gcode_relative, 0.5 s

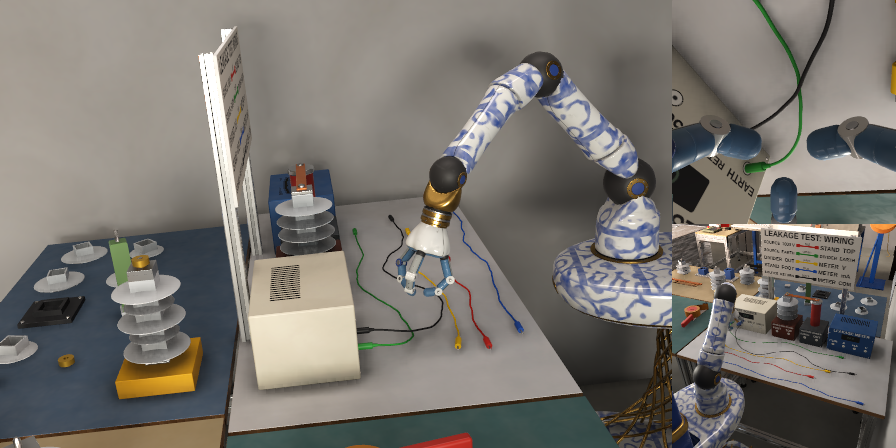R 542 308 110, 31 20 -93, -67 74 -6, 33, tips 0 -25 133, 21 12 132, -22 12 132. Base. Camera 457 1716 787, 15 -93 -34, -99 -13 -9

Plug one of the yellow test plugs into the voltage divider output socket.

G91 G1 X-80.7 Y18.7 Z-20.9 A-9.2 B11.8 C29.9 S33.5
